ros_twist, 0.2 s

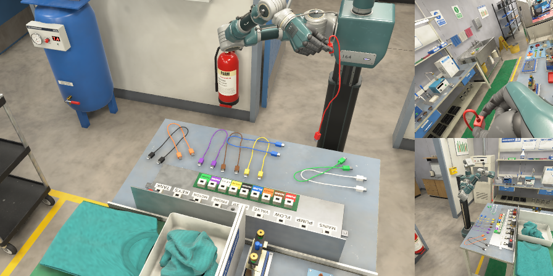R 444 -92 1375, -15 87 -46, 98 17 1, 5, tips 16 32 124, 16 60 125, 7 45 63, -10 43 56, -22 42 51. Base. Camera 1562 -64 2003, -68 -27 -68, -33 94 -5

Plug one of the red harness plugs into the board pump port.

twist: {linear: {x: 0.000, y: 0.000, z: 0.000}, angular: {x: 0.00, y: 0.00, z: 0.00}}
gripper: {position: 0.000}
thumb: {thumb_x: 0.000, thumb_y: 0.000, thumb_z: 0.000}
index: {index_x: 0.000, index_y: 0.000, index_z: 0.000}
middle: {middle_x: 0.000, middle_y: 0.000, middle_z: 0.000}
ring: {ring_x: 0.000, ring_y: 0.000, ring_z: 0.000}
little: {little_x: 0.000, little_y: 0.000, little_z: 0.000}
cmd_vel: {linear: {x: 0.000, y: 0.000}, angular: {z: 0.00}}
